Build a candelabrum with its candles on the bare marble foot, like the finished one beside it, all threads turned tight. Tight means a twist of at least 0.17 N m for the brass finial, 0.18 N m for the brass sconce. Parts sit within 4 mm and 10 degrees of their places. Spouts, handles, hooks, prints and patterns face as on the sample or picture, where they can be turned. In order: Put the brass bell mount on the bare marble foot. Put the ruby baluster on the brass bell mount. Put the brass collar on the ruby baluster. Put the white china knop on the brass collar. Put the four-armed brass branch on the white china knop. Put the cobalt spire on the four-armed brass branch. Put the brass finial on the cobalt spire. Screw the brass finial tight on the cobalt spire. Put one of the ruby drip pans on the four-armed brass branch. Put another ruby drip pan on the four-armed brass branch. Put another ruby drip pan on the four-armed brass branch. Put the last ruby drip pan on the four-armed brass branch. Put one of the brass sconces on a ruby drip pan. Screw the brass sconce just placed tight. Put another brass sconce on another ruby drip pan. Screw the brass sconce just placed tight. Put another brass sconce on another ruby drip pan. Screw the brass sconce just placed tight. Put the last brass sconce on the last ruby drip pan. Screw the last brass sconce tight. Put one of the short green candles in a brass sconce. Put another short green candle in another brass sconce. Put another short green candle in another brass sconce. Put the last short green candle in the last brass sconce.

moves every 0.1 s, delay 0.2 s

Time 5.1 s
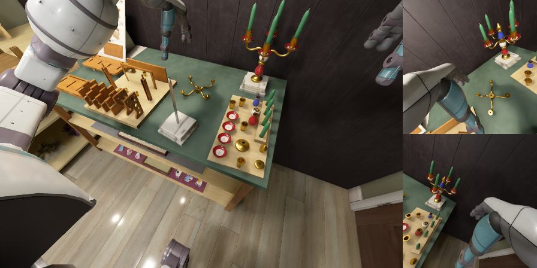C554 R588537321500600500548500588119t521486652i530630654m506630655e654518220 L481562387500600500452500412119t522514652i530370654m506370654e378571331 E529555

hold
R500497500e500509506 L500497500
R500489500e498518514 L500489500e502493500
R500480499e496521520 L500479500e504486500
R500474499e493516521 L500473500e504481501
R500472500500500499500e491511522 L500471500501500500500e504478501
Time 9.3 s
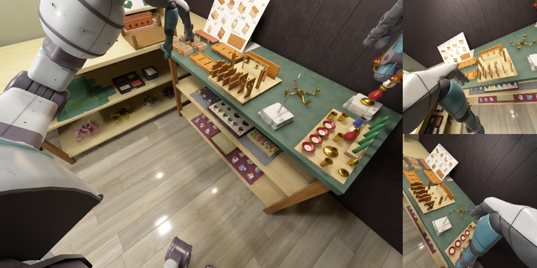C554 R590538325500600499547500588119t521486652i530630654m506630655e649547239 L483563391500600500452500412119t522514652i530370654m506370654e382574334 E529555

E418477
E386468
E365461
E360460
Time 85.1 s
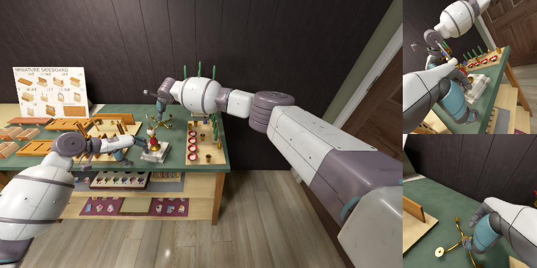C539 R439622441472596499486497599020t521530653i523586655m509554593e555563352 L429630367524594523430533436061t522483653i530401655m506401654e383622234 E476540

R500524500
R500527500
R500526500e497509498
R499522500 L499504500m501502500
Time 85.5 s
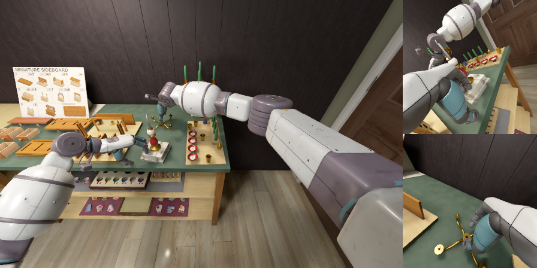C539 R439629441472596499486497599020t521530653i523586655m509554593e555565352 L429630367524594523430533436061t522483653i530401655m506401655e383622234 E476540

R499514500
R500508500
R500502501 Lm500503500
hold
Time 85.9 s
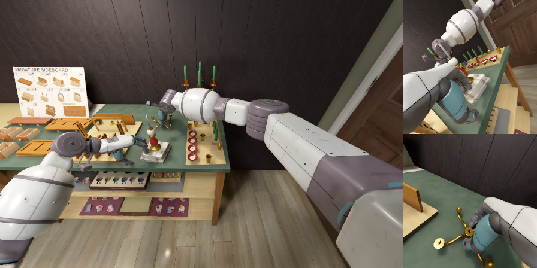C539 R439636441472596499486497599020t521530653i523586655m509554593e554569351 L429630367524594523430533436061t522483653i530401655m506401655e383622234 E476540

Rt500504500i500496500
Rt500506500i500495500
Rt500506500i501495500
Rt500505500i501495500
R500500500t500501500i501495500
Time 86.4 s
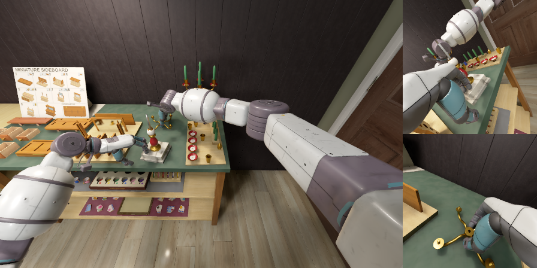C539 R439637441472596499486497599015t521533653i523583655m509554593e554569351 L429630367524594523430533436061t522483653i530401655m506401655e383622234 E476540

Rt500499500i500498500
Rt501508498i501493498m500500498 Lm499503500
Rt501517495i502486495m500499496
Rt502523493i503480493
